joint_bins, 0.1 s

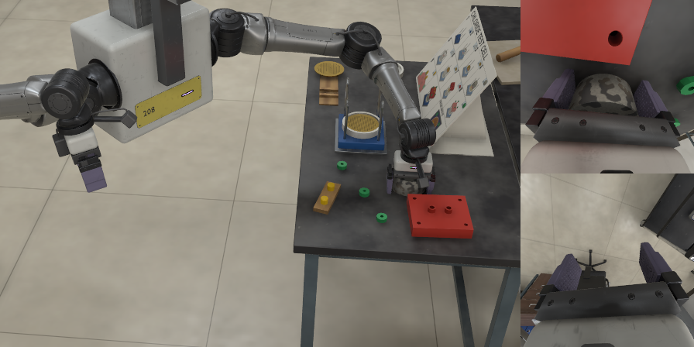R joints 5 108 22 127 -61 92 -26, 334 -382 1180, 13 6 -99, 92 -37 10, 94. L joints 75 57 -93 82 -96 73 -23, 556 420 819, 0 0 -100, -76 -65 0, 94. Torso joints 293. Base. Camera 1418 -962 2088, -57 55 -61, 69 72 0

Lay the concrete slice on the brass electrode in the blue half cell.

128 128 128 128 128 128 128 255 129 128 128 128 128 129 128 222 128 128 128 128
